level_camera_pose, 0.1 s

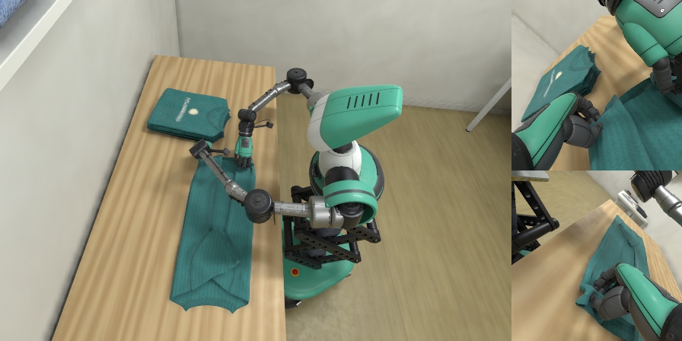R 80 1117 907, 1 100 0, -2 0 -100, 2, tips 16 42 121, 21 59 125, 4 60 124, -13 56 122, -27 57 109. L -96 1117 911, 0 100 1, -1 1 -100, 0, tips 17 -46 120, 20 -61 125, 4 -60 124, -12 -57 122, -27 -58 109. Base. Camera 1134, 9 79 61, 99 -11 0
R520779477501600500498500400002t500500500i500500500m500500500r500500500l500500500 L476779478500600501499501400000t500500500i500500500m500500500r500500500l500500500 B500500500

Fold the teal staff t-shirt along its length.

R520780477501600500498500400000t502518492i499486495m500493498r500498500l500499500 L476780477500600501499501400000t501486494i500515495m500506498r500502500
